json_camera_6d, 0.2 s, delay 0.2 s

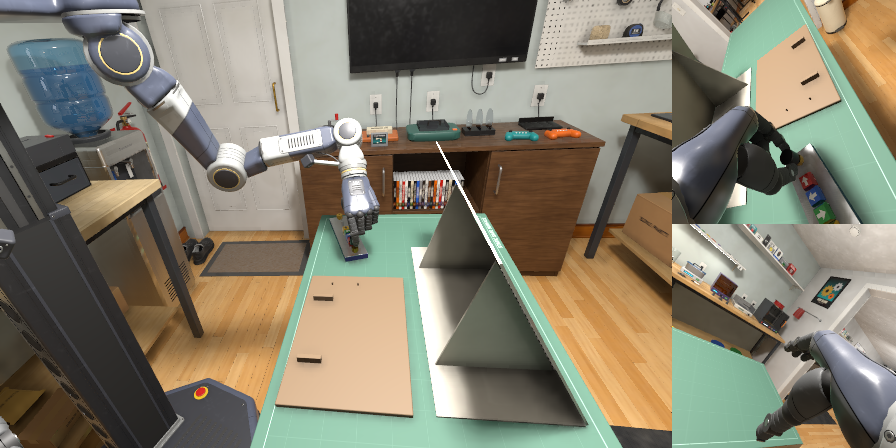R -210 154 208, 61 78 8, 62 -41 -67, 96, tips 15 -12 123, 21 106 124, 4 106 125, -13 107 122, -28 104 102. L 44 31 778, 9 87 49, -11 -48 87, 8, tips 15 -31 124, 16 -62 125, 7 -45 63, -10 -43 56, -22 -42 51. Base. Camera 471, -7 -87 -49
{"right": {"position": [-0.210, 0.154, 0.208], "rotation": [0.490, -0.462, 0.740, 0.619, -0.413, -0.668], "gripper": 0.096, "thumb": [0.015, -0.012, 0.123], "index": [0.021, 0.106, 0.124], "middle": [0.004, 0.106, 0.125], "ring": [-0.013, 0.107, 0.122], "little": [-0.028, 0.104, 0.102]}, "left": {"position": [0.044, 0.031, 0.778], "rotation": [-0.990, 0.129, -0.056, -0.112, -0.483, 0.868], "gripper": 0.008, "thumb": [0.015, -0.031, 0.124], "index": [0.016, -0.062, 0.125], "middle": [0.007, -0.045, 0.063], "ring": [-0.010, -0.043, 0.056], "little": [-0.022, -0.042, 0.051]}, "base": [0.000, 0.000, 0.000]}

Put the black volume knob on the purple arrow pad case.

{"right": {"position": [-0.209, 0.154, 0.208], "rotation": [0.490, -0.462, 0.739, 0.619, -0.412, -0.668], "gripper": 0.096, "thumb": [0.015, -0.012, 0.123], "index": [0.021, 0.106, 0.124], "middle": [0.004, 0.106, 0.125], "ring": [-0.013, 0.107, 0.122], "little": [-0.028, 0.104, 0.102]}, "left": {"position": [0.023, -0.018, 0.870], "rotation": [-0.868, -0.192, 0.457, 0.491, -0.465, 0.737], "gripper": 0.000, "thumb": [0.016, -0.041, 0.121], "index": [0.017, -0.052, 0.122], "middle": [0.007, -0.045, 0.063], "ring": [-0.010, -0.044, 0.055], "little": [-0.022, -0.042, 0.051]}, "base": [0.000, 0.000, 0.000]}
